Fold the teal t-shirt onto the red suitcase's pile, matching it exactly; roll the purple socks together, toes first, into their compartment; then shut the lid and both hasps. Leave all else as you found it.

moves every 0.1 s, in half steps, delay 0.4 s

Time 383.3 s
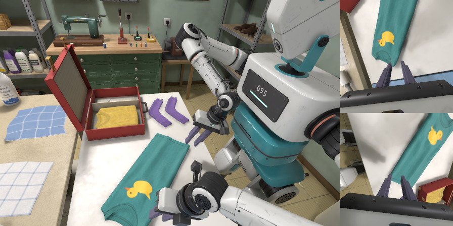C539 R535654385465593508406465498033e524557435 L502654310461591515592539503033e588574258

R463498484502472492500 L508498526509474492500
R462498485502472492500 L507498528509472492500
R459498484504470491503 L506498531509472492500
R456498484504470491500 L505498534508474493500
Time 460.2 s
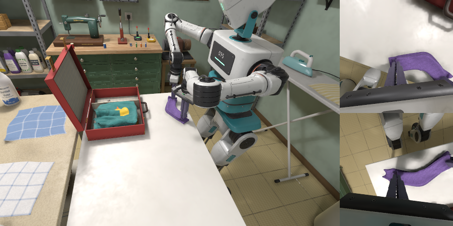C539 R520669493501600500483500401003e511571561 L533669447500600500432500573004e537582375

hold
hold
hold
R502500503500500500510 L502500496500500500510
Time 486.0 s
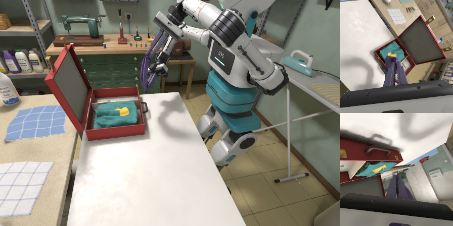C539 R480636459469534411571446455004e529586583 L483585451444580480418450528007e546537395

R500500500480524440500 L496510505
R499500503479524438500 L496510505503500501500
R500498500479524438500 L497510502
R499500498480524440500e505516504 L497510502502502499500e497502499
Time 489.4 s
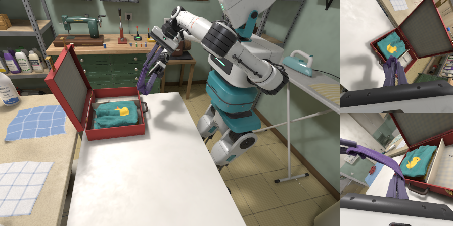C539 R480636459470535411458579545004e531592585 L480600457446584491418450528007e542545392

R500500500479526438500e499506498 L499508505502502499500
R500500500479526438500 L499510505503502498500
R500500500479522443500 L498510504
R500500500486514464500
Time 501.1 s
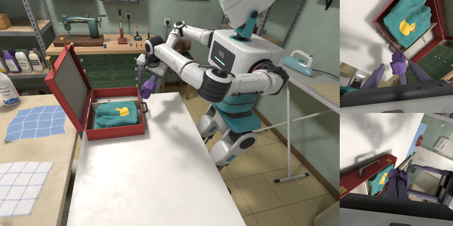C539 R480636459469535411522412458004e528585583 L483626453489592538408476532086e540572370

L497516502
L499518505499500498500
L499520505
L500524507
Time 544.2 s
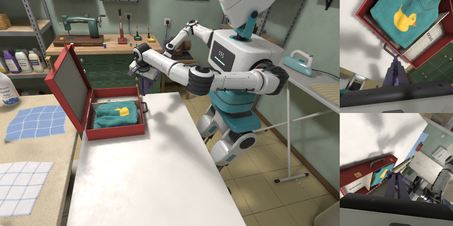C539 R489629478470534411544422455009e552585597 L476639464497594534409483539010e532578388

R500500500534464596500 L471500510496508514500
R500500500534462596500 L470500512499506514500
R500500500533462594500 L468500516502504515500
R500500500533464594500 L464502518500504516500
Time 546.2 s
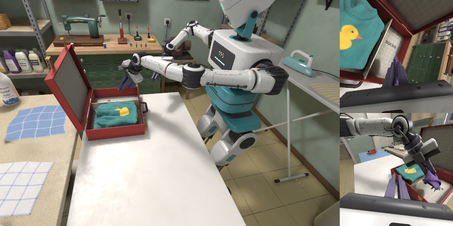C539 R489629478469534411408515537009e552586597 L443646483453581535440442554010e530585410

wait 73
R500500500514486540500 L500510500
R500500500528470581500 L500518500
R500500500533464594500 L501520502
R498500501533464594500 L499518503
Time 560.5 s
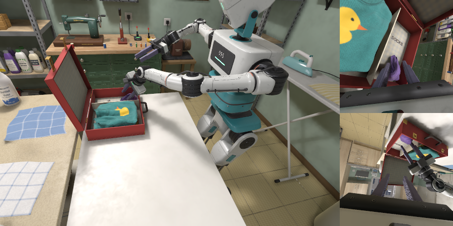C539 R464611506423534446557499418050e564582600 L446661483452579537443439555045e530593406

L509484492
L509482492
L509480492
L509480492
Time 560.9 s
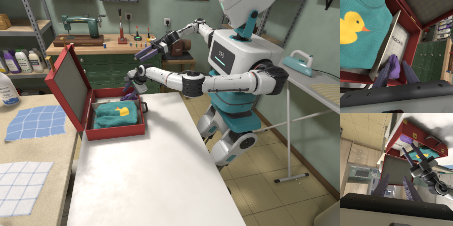C539 R464611506423534446557499418050e564582600 L448658482452579537443439555045e530590403

L510480494
L509480492
L507488496
L503496498
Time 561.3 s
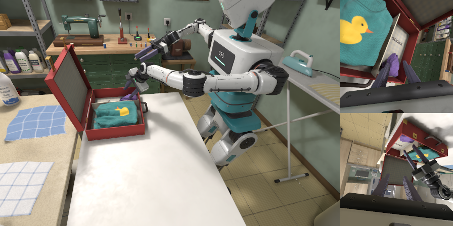C539 R464611506423534446557499418050e564582600 L450654480452579537443439555048e530587399

hold
hold
hold
R495504499496510493500 L514486488495502499500
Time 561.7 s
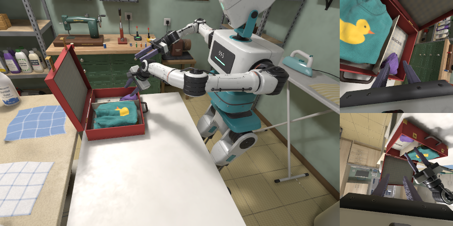C539 R464611506423534446557500418050e564582600 L452651479452579537443439555048e531585396

R491510496490518483500 L527470475488502500500
R492510493490522478500 L532464468487502501500
R491512496490524478500 L533466469488502500500
R491512496490524478500 L531468470488502500500
R491514496490522478503 L531468470487502498500
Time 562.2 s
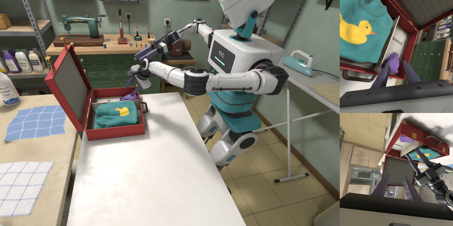C539 R463612505422536449553495415050e562582600 L454648477452581535443441557048e531584395

R492514493491522480500 L531470470487502498500e511460482
R492514493491524480500 L532472472487502498500
R492514493490524478500 L531476470487502498500
R492514493490522478500 L530478471488502500500
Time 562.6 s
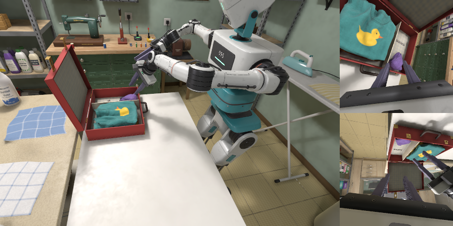C539 R461614504421546460536481409050e553583597 L461641470452583528444447563048e532575389

R492514493488522479500 L530482471488504500500
R493516492488524479500 L530486471487504501500
R493516492490524478500 L529490474488504502500
R493516492491522480500 L529492474489506501497
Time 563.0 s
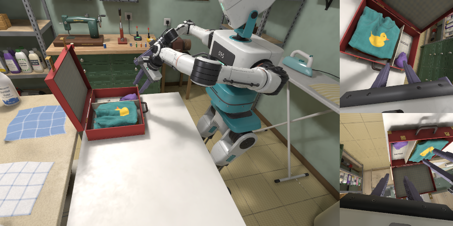C539 R459617503423556469515469406053e543584593 L468635464453586521445453569048e535567385

R493518492491522480500 L529492474489510501500
R492518491490522478500 L527490475489510504496
R494516490490522478500 L527492475490508506500
R494516490490522478503e468492472 L527492475490508503500
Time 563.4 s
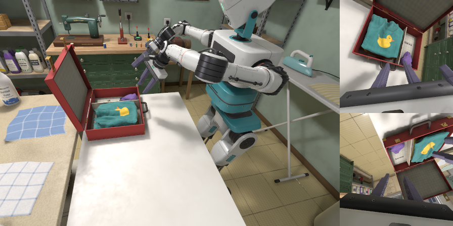C539 R458621501428566477493461408053e533585587 L475632458452587515448459574048e537562381

R494516490490522478500 L527492475490510503500
R494518490491524480500 L527494475489510504500
R492518491492528482500 L527494475489508504500
R492518491493530483500 L525492474490508503496
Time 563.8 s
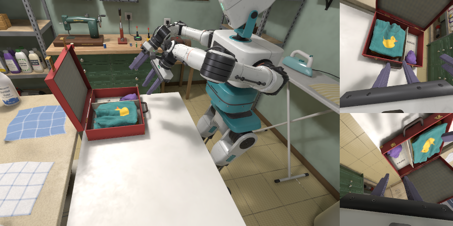C539 R456625499437576484471457414053e526585581 L481630452450586511454463581044e540559376

R494518490494530485500 L526494476490508503500e518482483
R494518490494532485500 L526494476489510504500
R494520490494532485500 L527494478489510504496
R494520490492532486500 L527494475490508503500
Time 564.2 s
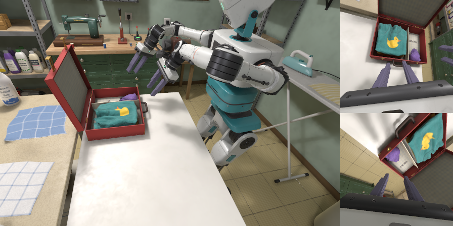C539 R455629497446584490448458425056e519584574 L487628447448585508461469587044e544556372

R493520488492532486500 L526494476490508503500
R493520488493530483500 L526494476489508504500
R493522488493530483500 L526496476489508504500
R493522488494532485500 L524496477490510503496
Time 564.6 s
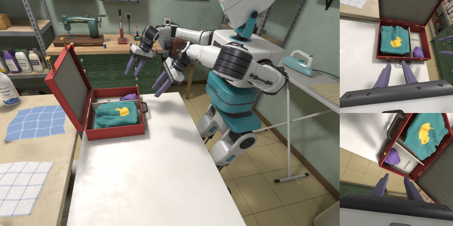C539 R453633495455589497428462443056e513585566 L493627442446584505469474592039e547552368

R494522485494532485500 L524496477490510503500
R494522485494530485500 L524496477489508504500
R494522485494530485500 L525496479489508504500e517484490
R494522485494532485500 L525496479490508503500e519486489
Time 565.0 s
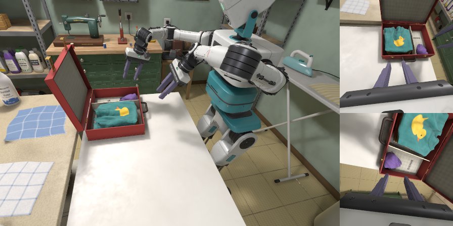C539 R452637492466594502412469464056e508587558 L499626437443582502476481595035e551550365

R493522483494532485500 L524498477491508505500e519490485
R493524483492532486500 L522498478490510506496
R493524483492530486500 L523498480489510504500
R493524483494530485500 L523498480489508504500
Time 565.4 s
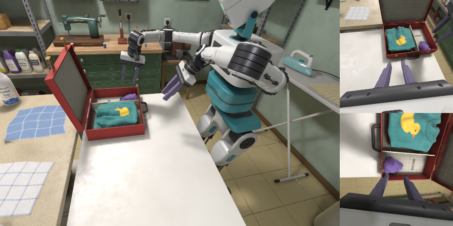C539 R450642489479598504403479488056e505588550 L504625432441580500483488598035e555548362

R494524481494532485500 L522498478490508503500
R495524482494530485500 L517498481489508501500
R496514489495518491500 L508500491
L503500498
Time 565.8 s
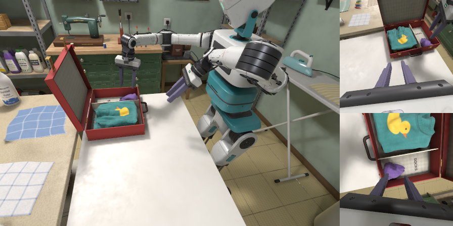C539 R449647485491600502401491512056e503590542 L509624427437578498491495599032e559546359

L500500500500500500500
L500500500
hold
hold
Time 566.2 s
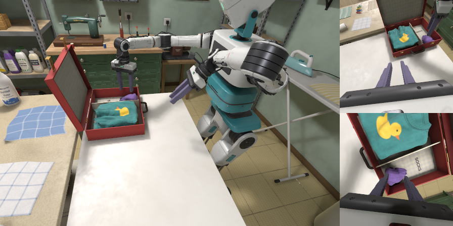C539 R448651482500600499405501530056e501592535 L512624424436577496495501600031e562546357

hold
R500516500500500500503e502502503
R500534500500500500505e501508502
R500540500
R499536498500500500507
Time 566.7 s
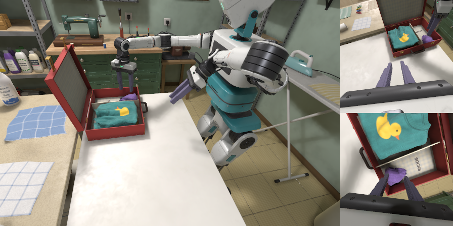C539 R448651482500600499404500529056e502592535 L512624424436577496495501600031e562546356

R501532497
R502530499
R500528500
R499522498
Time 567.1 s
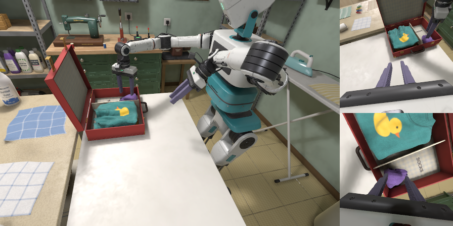C539 R448658482500600499404500530063e502594535 L512624424436577496495501600031e562546357

R500518500
R500516500500500500503
R500516500500500500503
R499514498500500500503
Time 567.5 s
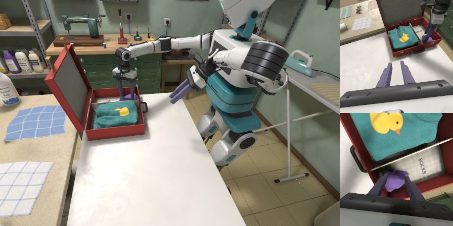C539 R448664482500600499404500529063e502597534 L512624424436577496495501600031e562546356

R500514500500500500503
R500512500
R500512500500500500497
R500510500
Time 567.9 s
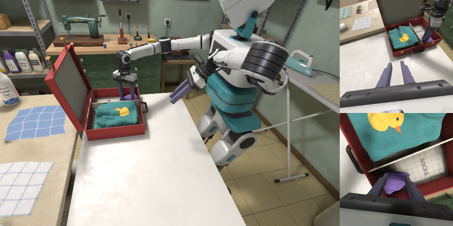C539 R448668482500600499404500529063e502599534 L512624424436577496495501600031e562546356

R500510500
R500508500500502500496
R500506500
R500506500501500502503
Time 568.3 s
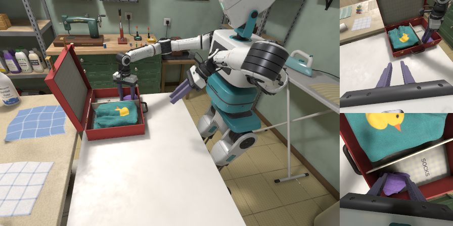C539 R448671482500600499404500529066e503600534 L512624424436577496495501600031e562546356

hold
hold
hold
hold
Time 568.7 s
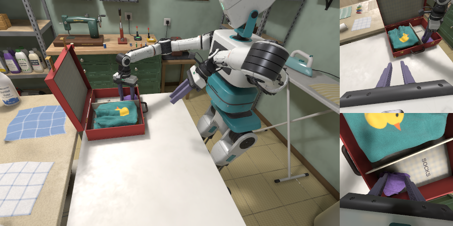C539 R448671482500600500405500530062e503601533 L512624424436577496495501600031e562546356

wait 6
R499504503500494500500
R499504505500488500500
R497504506500486500500
R497504506500486500500
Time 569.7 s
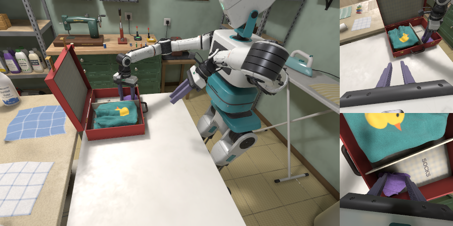C539 R448671482500600500405500530065e503601533 L512624424436577496495501600031e562546357

R499504505500486500500
R499504505501486502500
R497504506501486502500
R497504506500486500500
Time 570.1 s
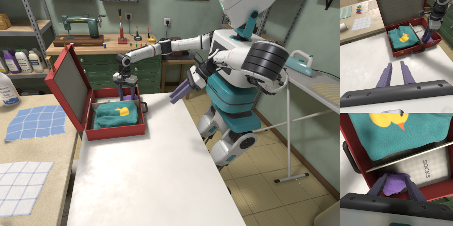C539 R448671482500600500403500523065e503601534 L512624424436577496495501600031e562546356

R498504508500484500500
R498504508501484502500
R497504506501484502500
R497504506500484500500
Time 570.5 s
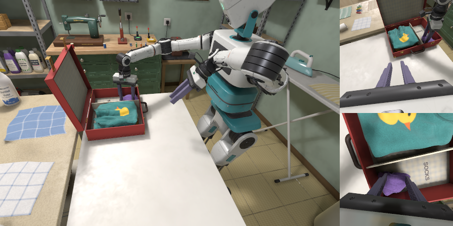C539 R448671483500600500401500513065e503601534 L512624424436577496495501600031e562546356

R496504509500484500500
R496504509500484500500
R496504509501482502500
R496504509501484502500
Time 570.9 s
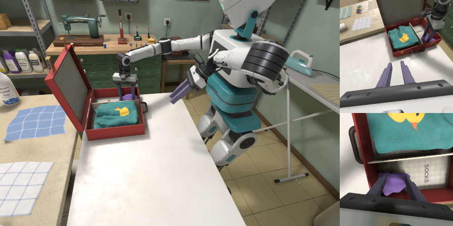C539 R447671484500600500400500502065e503601535 L512624424436577496495501600031e562546356

R497504506500490500500
hold
R499504503
hold
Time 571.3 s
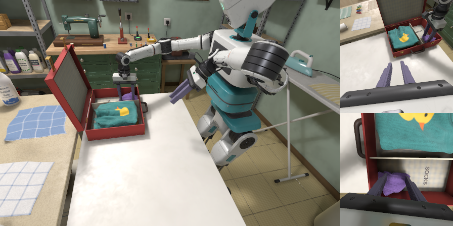C539 R447671485500600500401500489065e503600535 L512624424436577496495501600031e562546356

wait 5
R499504505501494502500
R497504506501490502500
R496504509500488500500
R496504509500486500500e499490505
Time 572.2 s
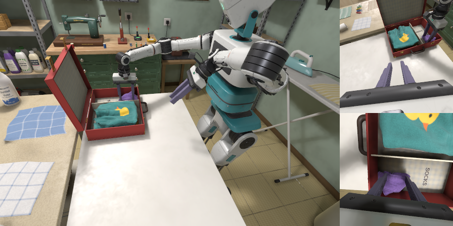C539 R447671486500600499401500485065e503600535 L512624424436577496495501600031e562546356

R496504509500486500500e499490505
R498504508500488500500e500498504
R495504507501488502500
R496504509501486502500
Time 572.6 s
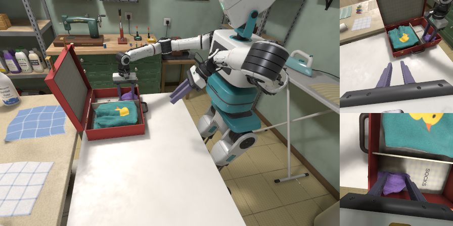C539 R446671486500600500402500479065e503600536 L512624424436577496495501600031e562546356

R496504509500488500500
R496504509500488500500
R495504507501488502500
R494504510501488502500
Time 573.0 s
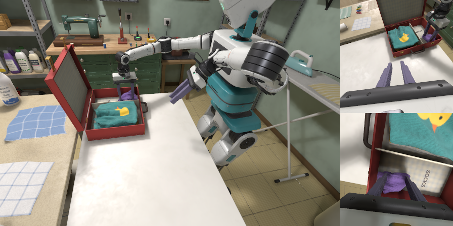C539 R446671487500600500405500470065e503599536 L512624424436577496495501600031e562546356

R494504510500488500500
R494504510500488500500
R496504509501488502500
R495504512501490502500
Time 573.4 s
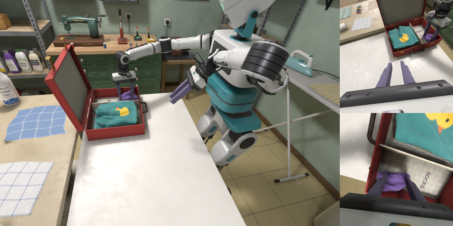C539 R445671489500600500408500461065e503599537 L512624424436577496495501600031e562546356

R496504509
R497504506500498500500
hold
hold
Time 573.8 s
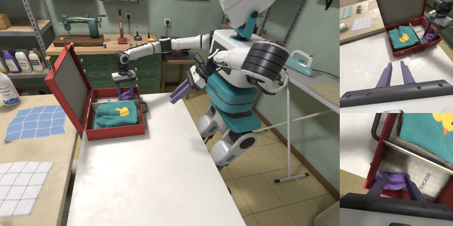C539 R445671490500600500412500453065e503599537 L512624424436577496495501600031e562546356

hold
hold
hold
hold
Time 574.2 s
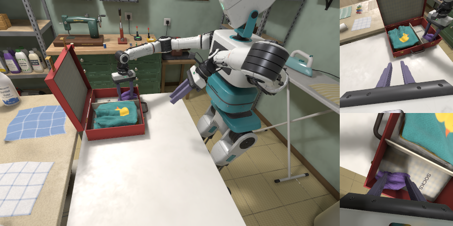C539 R445671490501600499413500451065e503599537 L512624424436577496495501600031e562546356

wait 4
R497502506
R499500505
R498496504
R498494504
R498490501
R499486498
R500482496
R502480492
R503474489
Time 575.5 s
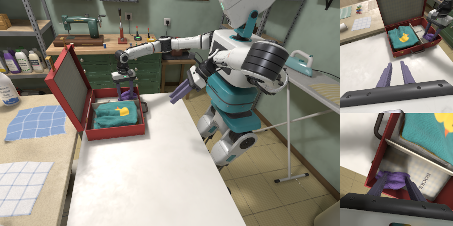C539 R444671490501600499413500451065e503598538 L512624424436577496495501600031e562546356

R504470486
R503468485
R504466484
R505466481
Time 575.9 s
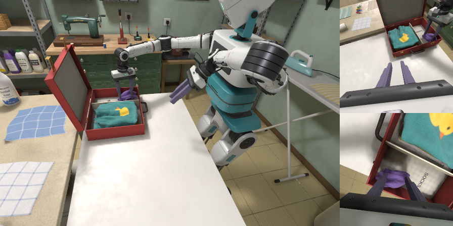C539 R445667490500600500413500451065e503597537 L512624424436577496495501600031e562546356

R504466479
R505464476
R507462475
R507460473
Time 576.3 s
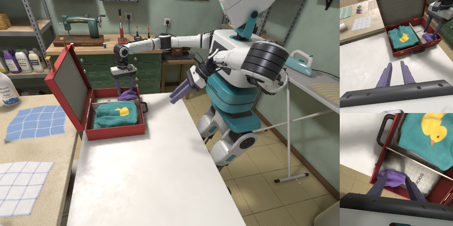C539 R445660487500600500413500451065e502594536 L512624424436577496495501600031e562546356

R507464473
R502478483
hold
R500500500
